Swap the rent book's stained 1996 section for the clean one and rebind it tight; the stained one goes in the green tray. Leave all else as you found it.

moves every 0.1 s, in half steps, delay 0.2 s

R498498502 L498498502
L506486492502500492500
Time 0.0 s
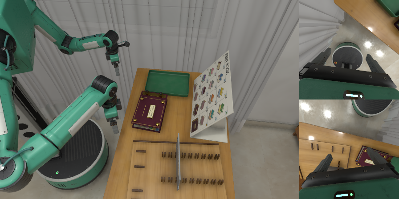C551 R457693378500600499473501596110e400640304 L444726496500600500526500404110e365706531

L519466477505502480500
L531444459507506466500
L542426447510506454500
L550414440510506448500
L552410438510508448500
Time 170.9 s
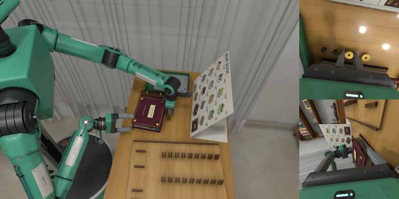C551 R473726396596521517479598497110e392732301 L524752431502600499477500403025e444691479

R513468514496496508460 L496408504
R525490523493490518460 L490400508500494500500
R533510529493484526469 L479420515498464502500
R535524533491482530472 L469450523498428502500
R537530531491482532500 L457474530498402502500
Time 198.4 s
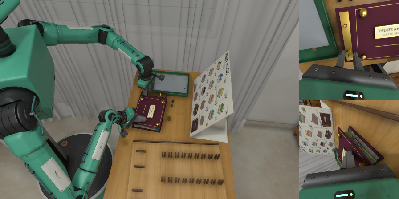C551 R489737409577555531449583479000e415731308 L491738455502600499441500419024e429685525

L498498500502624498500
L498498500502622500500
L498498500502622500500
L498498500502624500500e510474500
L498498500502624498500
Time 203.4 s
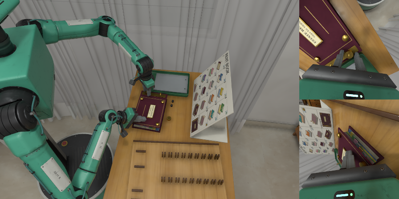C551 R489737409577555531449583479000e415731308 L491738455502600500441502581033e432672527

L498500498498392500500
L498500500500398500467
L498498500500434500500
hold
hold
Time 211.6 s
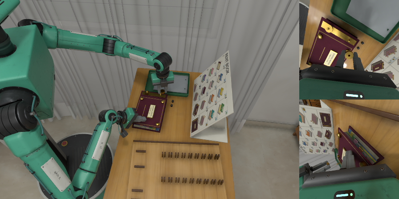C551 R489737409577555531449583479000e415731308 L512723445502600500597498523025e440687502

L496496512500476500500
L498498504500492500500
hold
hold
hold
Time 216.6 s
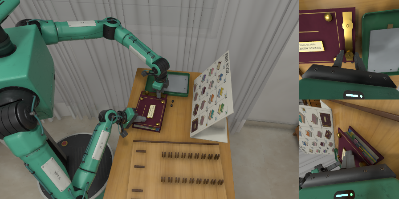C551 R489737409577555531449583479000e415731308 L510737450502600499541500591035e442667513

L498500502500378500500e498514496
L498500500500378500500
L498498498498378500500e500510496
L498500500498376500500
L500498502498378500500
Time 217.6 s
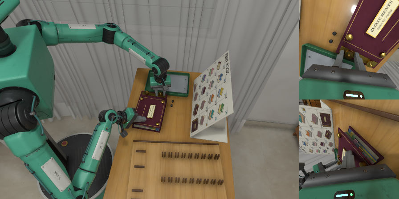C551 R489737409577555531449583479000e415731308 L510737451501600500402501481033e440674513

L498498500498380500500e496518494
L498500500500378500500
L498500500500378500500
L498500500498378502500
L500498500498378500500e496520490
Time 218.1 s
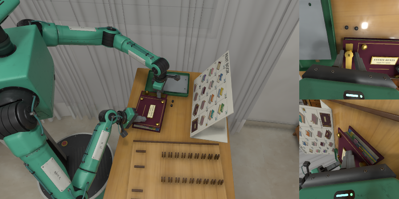C551 R489737409577555531449583479000e415731308 L510737450502600500474500403033e439680512

L498498500500378500500
L498498498498380500500
L498500500498378500500e492524488
L498498502500378500500
L498498500500378500500
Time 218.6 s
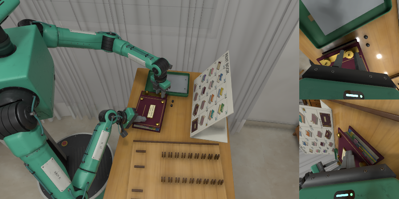C551 R489737409577555531449583479000e415731308 L510737450501600499576499435033e437686509

L498500500498378500500e493528484
L498500500498378500500
L498498500500386500467
L498498500500428500500
L500498500500472500500
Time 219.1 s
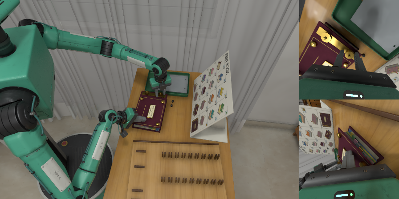C551 R489737409577555531449583479000e415731308 L510737451501600499592499539033e435693505

hold
hold
hold
L498500500500550500500e506482510
L498500500500598498500
L498500500502620498500
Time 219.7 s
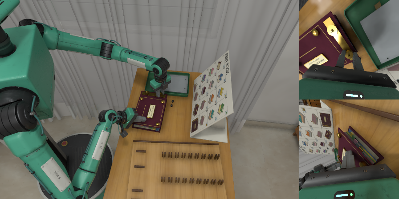C551 R489737409577555531449583479000e415731308 L510737451501600500581499559023e434696503

L498500500502620498500
L498498500502620498500e511470514
L498500500502622498500
L498500500502620500500
L498500500502620500500e510474508
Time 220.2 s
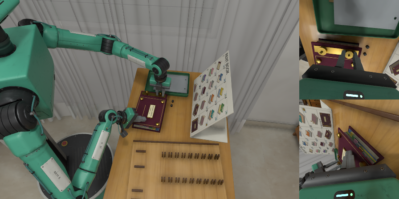C551 R489737409577555531449583479000e415731308 L510737451501600500593499463023e436689508

L498498500502620500500
L498498500502620500500
L498498500502620500500e508474504
L498498500502620498500
L498498498502622498500
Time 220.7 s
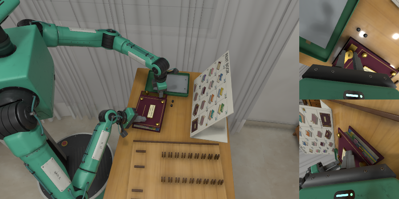C551 R489737409577555531449583479000e415731308 L510737451501600499509499400023e438682511

L498498498502622498500
L498498498502620498500e508478502
L498498498502620498500
L498498500502622498500
L498498500502622498500
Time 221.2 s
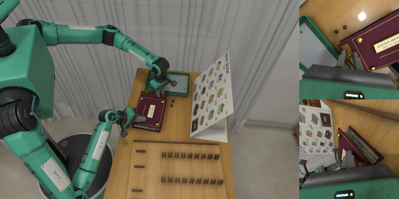C551 R489737409577555531449583479000e415731308 L510737451501600499415501447023e440676512

L498498500502620498500e506482500
L498498500502620498500
L498498500502620498500
L498498500502620498500e506482498
L498498500502622498500
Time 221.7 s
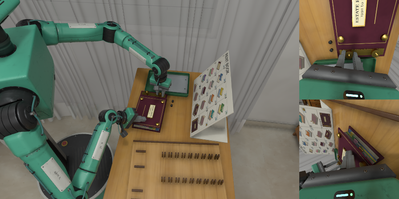C551 R489737409577555531449583479000e415731308 L510737451501600499415501553023e441672513

L498498500502620498500
L498498500502622500500
L498498500502616500500e506486496
L498498500502580500500
L498498500500536500510
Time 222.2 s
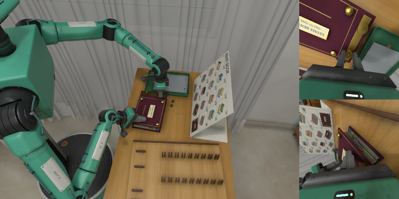C551 R489737409577555531449583479000e415731308 L510738451501600500509500600023e442668513

L498498500500468500500
L498498502500410500500
L498500502500384500500e500510496
L498500500500378500500
L500498500500376500500
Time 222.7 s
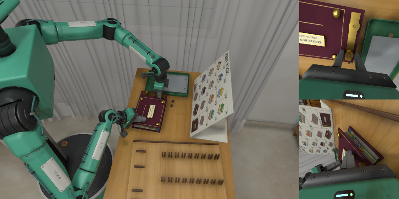C551 R489737409577555531449583479000e415731308 L510737450501600499514501599033e442668513

L498498500500376500500
L498498500498378500500e498514496
L498500500498378500500
L500498502500378500500
L498498500500378500500
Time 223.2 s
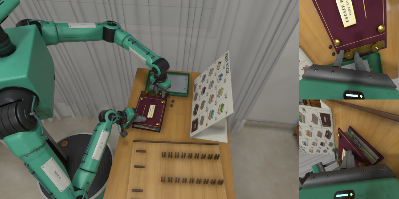C551 R489737409577555531449583479000e415731308 L510738450501600499417501556033e441672513

L498498500498378500500e498516494
L498500500498376500500
L500500500498378500500
L498500500498378502500e498518492
L498498500498378502500
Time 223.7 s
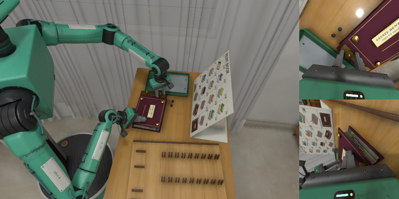C551 R489737409577555531449583479000e415731308 L510737451502600500414501450033e440676512

L498498500500378500500
L498500500500378500500
L498498500498378500500e496520490
L498498500498378500500
L498498500500378500500
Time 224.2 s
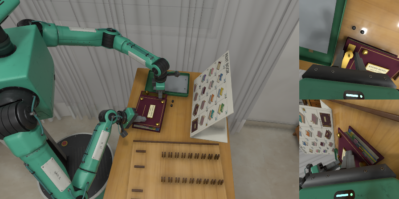C551 R489737409577555531449583479000e415731308 L510738451501600500507500400033e438682511

L498500500500378500500
L498500500498378500500e494524488
L498498500498378500500
L500498500498378500500
L498500500500378500500
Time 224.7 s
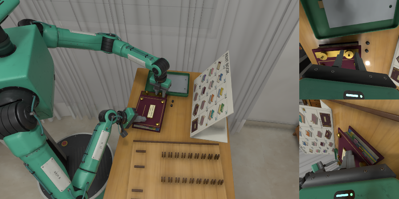C551 R489737409577555531449583479000e415731308 L510738450501600500593499463033e436688508

L498500500500386500467e493524482
L498498500500428500500
L498498500500472500500
hold
hold
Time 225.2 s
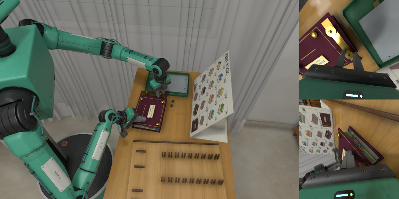C551 R489737409577555531449583479000e415731308 L510738451501600500582499557024e434695504

hold
L498498500500550500500
L498498500500598500500
L498498500500618498500e513468516
L498498500502620498500
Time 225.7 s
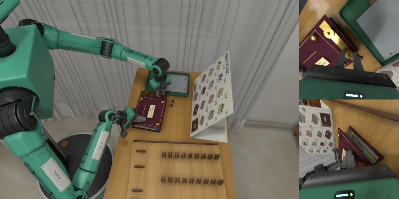C551 R489737409577555531449583479000e415731308 L510738451501600500593499537023e435694505

L498498500502622498500
L500498500502620498500
L500498500502620500500e510470510
L500498500500620500500
L500498500500620498500
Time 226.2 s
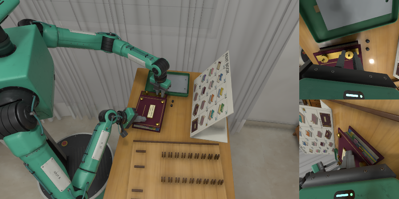C551 R489737409577555531449583479000e415731308 L510738451501600500575499434023e437687509

L500498500502622498500
L500498500502620498500e510474504
L500498500502620498500
L500498498502620500500
L500498498502620500500
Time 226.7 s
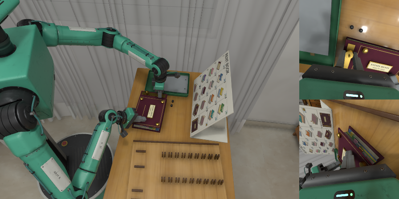C551 R489737409577555531449583479000e415731308 L510738451501600499475500403023e439681511

L500498498502620498500e508476502
L500498498500622498500
L500498498502622498500
L498498498502620498500
L498498498500620498500e504484502
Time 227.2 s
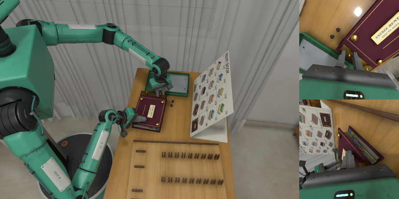C551 R489737409577555531449583479000e415731308 L510738451501600500402501479023e440675512

L498498498500622498500
L498498498500622498500
L498498498500620498500e506486498
L498498500500620498500
L498498500500620498500
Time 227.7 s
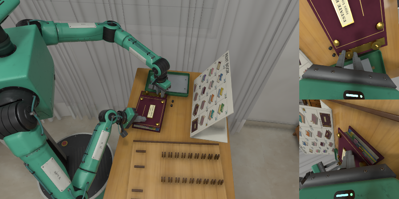C551 R489737409577555531449583479000e415731308 L510738451501600500437501578023e441671513

L498496500500620498500e504484500
L498496500502614498500
L498496500502582498500
L498496500500538498510
L498496500500468500500
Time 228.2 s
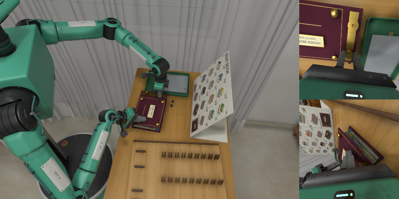C551 R489737409577555531449583479000e415731308 L510738450501600500536500593023e442667513

L498498502500410500500
L498500502500382500500e500510496
L498500500498378500500
L498498500498378500500
L498500500500378500500
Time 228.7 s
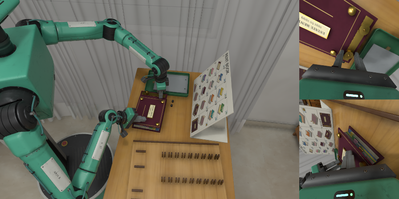C551 R489737409577555531449583479000e415731308 L510738451502600500481500598033e442668513

L500498500500378500500e500514492
L498500500498378500500
L498498502498378500500e498514496
L498498500498378502500
L500498498498378500500
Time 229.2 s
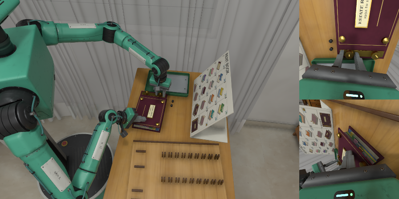C551 R489737409577555531449583479000e415731308 L510738451502600500403502526033e441673513

L498500500500378500500e498514494
L498498500500378500500
L498498500498378500500
L498500500498378500500
L498500502498378502500e496520492
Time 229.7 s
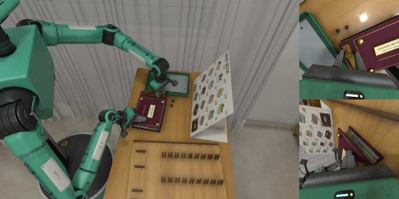C551 R489737409577555531449583479000e415731308 L510738450502600500435501424033e440676512

L498500500498378502500
L500498500500378500500
L498498500500378500500
L498500500498378500500e494522490
L498498500498378500500
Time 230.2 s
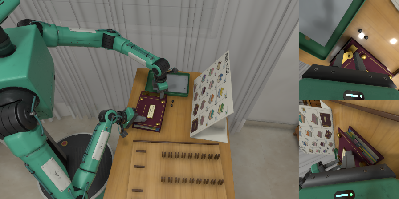C551 R489737409577555531449583479000e415731308 L510738450501600500540500408033e438683510

L498498500500378500500
L498500500500378500500
L498500500498378500500e493526486
L498498500498378500500
L498498500500386500467
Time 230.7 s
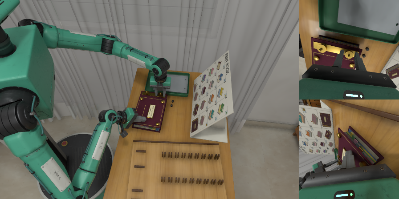C551 R489737409577555531449583479000e415731308 L510738451501600500600499496033e436690507

L498500500500428500500
L498498500500472500500
L498498500
hold
hold
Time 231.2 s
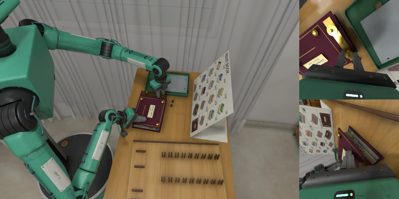C551 R489737409577555531449583479000e415731308 L510738451501600500581499559024e434695504

L498498500500550500500e508482508
L498498500502598498500
L498498500502620498500
L498498500502620500500e509470514
L498498500502620500500
L500498500502622500500
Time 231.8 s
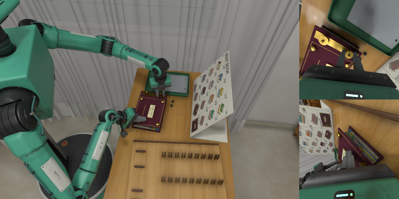C551 R489737409577555531449583479000e415731308 L510738450502600500600498506023e436691507

L500498500500622500500e510470510
L500498500500620500500
L500498500502620498500
L500498500502622498500
L500498500502620498500e508476504
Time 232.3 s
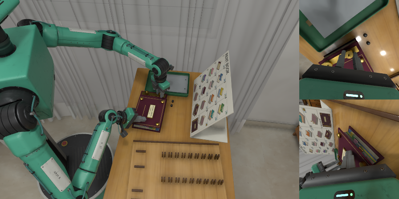C551 R489737409577555531449583479000e415731308 L510738451501600500550499414023e438683510

L500498500502620500500
L500498498502620500500
L500498498502620498500
L500498498500620498500e508478502
L500498498502620498500
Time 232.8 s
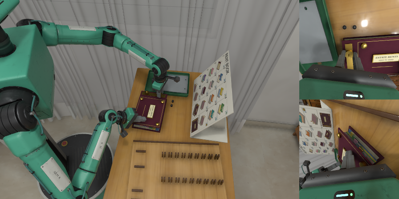C551 R489737409577555531449583479000e415731308 L510738451501600500445500416023e439678512

L500498498502620498500
L500498498502622498500
L498498498500622498500e506480502
L498498498500622498500
L498498498502620498500
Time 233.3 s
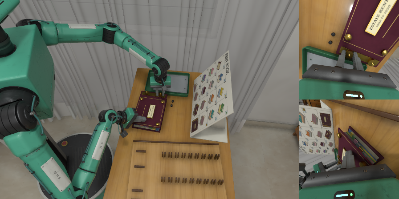C551 R489737409577555531449583479000e415731308 L510738451501600500401501511023e441673513

L498498498502620498500
L498498498500620498500e504486500
L498498500500622500500
L498498500500620500500
L498498500502614498500e504488498
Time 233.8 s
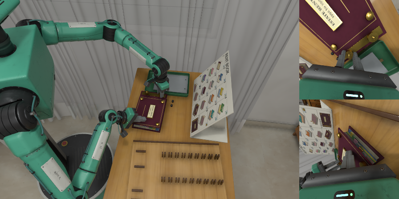C551 R489737409577555531449583479000e415731308 L510738451501600500465501594023e442669513

L498498500502580498500
L498498502500536500510
L498498502500468500500
L498498500500410500500
L498500500500384500500e500512494
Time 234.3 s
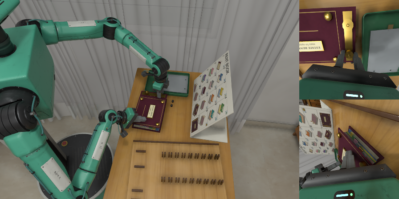C551 R489737409577555531449583479000e415731308 L510738450501600499543500590033e442667513

L498500500500380500500
L498498500498378500500
L498498500498378500500e500510496
L498498502500376500500
L498498500500378500500
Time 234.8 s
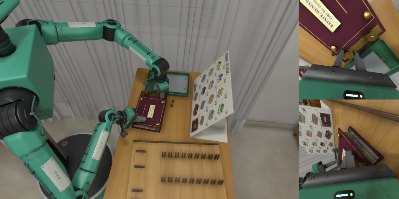C551 R489737409577555531449583479000e415731308 L510738450501600499450501587033e442670513

L498500498498378500500
L498500500498378500500
L498500500498378502500e498514494
L498498500498378502500
L500496500500378500500
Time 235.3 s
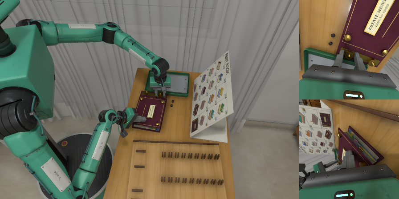C551 R489737409577555531449583479000e415731308 L510738450502600500400502492033e440674513

L498498500500378500500
L498500500498378500500
L498500502498378500500e496518494
L498500500498378500500
L500498500500380500500
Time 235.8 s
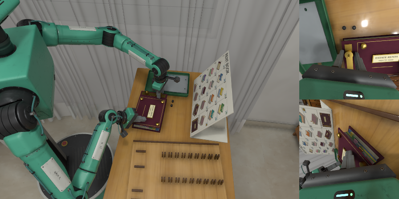C551 R489737409577555531449583479000e415731308 L510738450502600500464500407033e439679511

L498500500498378502500
L498498500498378500500e494522490
L498498500500378500500
L498498500500378500500
L498500500498378500500e492526488
